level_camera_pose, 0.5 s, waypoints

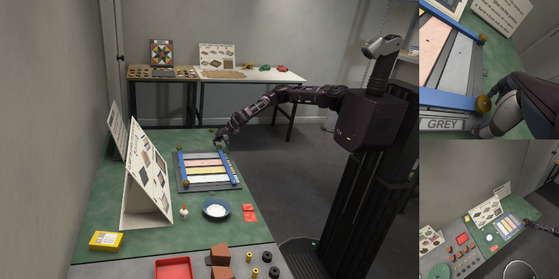R 108 716 1317, 1 100 0, -96 1 29, 36, tips 13 3 104, 12 67 105, 5 37 63, -8 34 54, -18 33 49. Base. Camera 765, 3 46 89, 100 -7 0
R527679579501600500404501529036t500500500i500500500m500500500r500500500l500500500 B500500500

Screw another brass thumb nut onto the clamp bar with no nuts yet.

R527679579500600500402500481027t500508500i500498500r500499501l501500500
